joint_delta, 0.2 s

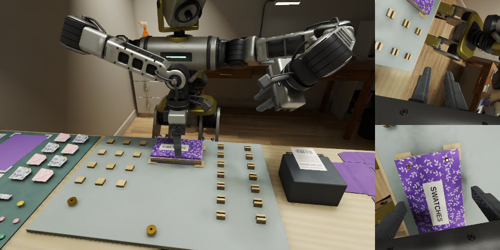R joints 111 2 -110 100 108 -68 -4, 346 55 65, 0 0 -100, 100 10 0, 108. L joints 121 61 -117 91 -36 110 -35, 336 283 207, -58 -39 -72, -71 -19 68, 22. Torso joints 327. Base. Camera 896 184 445, -85 -16 -49, -17 98 -2

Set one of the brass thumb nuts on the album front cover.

R499551493494500487359500
